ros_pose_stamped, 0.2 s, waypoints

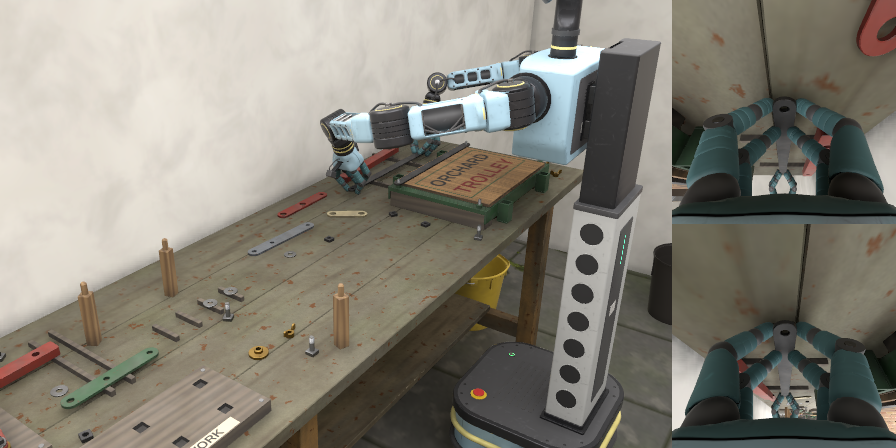R 542 -184 843, 1 42 -91, -100 1 0, 19, tips 18 -16 131, 19 19 131, -19 12 132, -19 -10 132. L 545 176 843, 0 -41 -91, 100 -1 0, 19, tips 18 18 131, 19 -17 130, -19 -11 132, -19 11 132. Base. Camera -525 1703 1593, 54 -72 -42, -80 -59 -1
right_pose: {position: {x: 0.5424, y: -0.1836, z: 0.8430}, orientation: {x: -0.688, y: 0.694, z: 0.149, w: 0.152}}
right_gripper: {position: 0.0190}
right_thumb: {thumb_x: 0.0182, thumb_y: -0.0165, thumb_z: 0.1310}
right_index: {index_x: 0.0186, index_y: 0.0187, index_z: 0.1309}
right_middle: {middle_x: -0.0186, middle_y: 0.0121, middle_z: 0.1316}
right_ring: {ring_x: -0.0186, ring_y: -0.0101, ring_z: 0.1317}
left_pose: {position: {x: 0.5446, y: 0.1764, z: 0.8427}, orientation: {x: 0.694, y: 0.689, z: -0.147, w: 0.148}}
left_gripper: {position: 0.0191}
left_thumb: {thumb_x: 0.0183, thumb_y: 0.0180, thumb_z: 0.1308}
left_index: {index_x: 0.0186, index_y: -0.0173, index_z: 0.1303}
left_middle: {middle_x: -0.0186, middle_y: -0.0109, middle_z: 0.1315}
left_ring: {ring_x: -0.0186, ring_y: 0.0114, ring_z: 0.1315}
base: {forward: 0.0000, left: 0.0000, turn_left: 0.000}

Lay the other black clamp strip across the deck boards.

right_pose: {position: {x: 0.5432, y: -0.1835, z: 0.8427}, orientation: {x: -0.688, y: 0.694, z: 0.149, w: 0.153}}
right_gripper: {position: 0.0028}
right_thumb: {thumb_x: 0.0182, thumb_y: -0.0031, thumb_z: 0.1252}
right_index: {index_x: 0.0186, index_y: -0.0032, index_z: 0.1220}
right_middle: {middle_x: -0.0186, middle_y: -0.0100, middle_z: 0.1206}
right_ring: {ring_x: -0.0186, ring_y: 0.0123, ring_z: 0.1197}
left_pose: {position: {x: 0.5445, y: 0.1765, z: 0.8430}, orientation: {x: 0.694, y: 0.690, z: -0.147, w: 0.146}}
left_gripper: {position: 0.0029}
left_thumb: {thumb_x: 0.0183, thumb_y: 0.0042, thumb_z: 0.1259}
left_index: {index_x: 0.0186, index_y: 0.0022, index_z: 0.1224}
left_middle: {middle_x: -0.0186, middle_y: 0.0111, middle_z: 0.1206}
left_ring: {ring_x: -0.0186, ring_y: -0.0096, ring_z: 0.1205}
base: {forward: 0.0001, left: 0.0000, turn_left: 0.000}
